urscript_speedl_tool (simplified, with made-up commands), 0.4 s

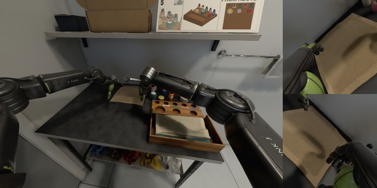R 1 373 496, -5 100 1, -7 -1 100, 47, tips 15 16 125, 21 78 126, 4 78 125, -12 78 122, -27 80 109. L -179 387 549, 8 100 0, -35 2 -94, 96, tips 15 37 106, 21 -130 107, 4 -130 108, -13 -131 104, -31 -124 84. Base. Head 8 35. Camera 444, 0 58 81, 100 0 0

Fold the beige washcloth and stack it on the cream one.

right: speedl(in_tool([0.019, 0.027, 0.023, 0.00, 0.00, 0.00]), a=5)
right: rq_move(130)
right: set_thumb([0.000, 0.000, 0.000])
right: set_index([0.000, 0.000, 0.000])
right: set_middle([0.000, 0.000, 0.000])
right: set_ring([0.000, 0.000, 0.000])
right: set_little([0.000, 0.000, 0.000])
left: speedl(in_tool([-0.016, 0.017, 0.002, 0.00, 0.00, 0.04]), a=5)
left: rq_move(0)
left: set_thumb([0.000, 0.000, 0.000])
left: set_index([0.000, 0.000, 0.000])
left: set_middle([0.000, 0.000, 0.000])
left: set_ring([0.000, 0.000, 0.000])
left: set_little([0.000, 0.000, 0.000])
set_base([0.000, 0.000, 0.000])
set_head([0.00, 0.00])
